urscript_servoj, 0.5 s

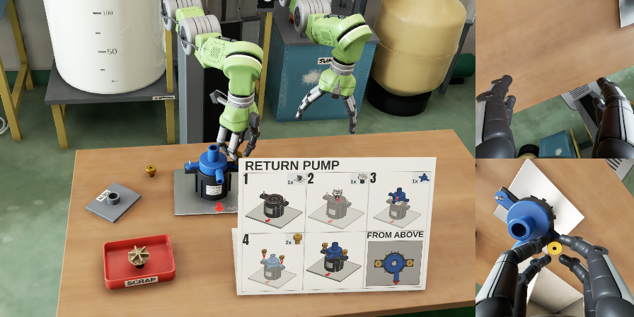R joints -2 16 66 31 61 -149 -57, 595 -183 997, 0 0 -100, -50 87 0, 12, tips 18 -14 146, 18 14 147, -18 14 147, -18 -14 147. L joints -9 -9 85 39 67 -148 128, 521 102 986, 2 -11 -99, -57 -82 8, 126, tips 18 74 147, 18 -74 147, -18 -74 147, -18 74 147. Torso joints 724. Base. Camera 1517 -556 1833, -70 29 -65, 33 94 5
servoj([-0.0271, 0.2861, 1.1553, 0.5335, 1.0721, -2.6062, -0.9981]) # right
rq_move(231) # right
set_thumb([0.018, -0.014, 0.146]) # right
set_index([0.018, 0.014, 0.147]) # right
set_middle([-0.018, 0.014, 0.147]) # right
set_ring([-0.018, -0.014, 0.147]) # right
servoj([-0.1550, -0.1511, 1.4835, 0.6804, 1.1720, -2.5905, 2.2284]) # left
rq_move(0) # left
set_thumb([0.018, 0.074, 0.147]) # left
set_index([0.018, -0.074, 0.147]) # left
set_middle([-0.018, -0.074, 0.147]) # left
set_ring([-0.018, 0.074, 0.147]) # left
set_torso([0.724])
set_base([0.000, 0.000, 0.0000])

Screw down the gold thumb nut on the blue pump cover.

servoj([-0.0282, 0.2830, 1.1151, 0.5772, 1.0704, -2.6063, -2.1653]) # right
rq_move(230) # right
servoj([-0.1550, -0.1507, 1.4802, 0.6822, 1.1702, -2.5884, 2.2265]) # left
set_torso([0.725])
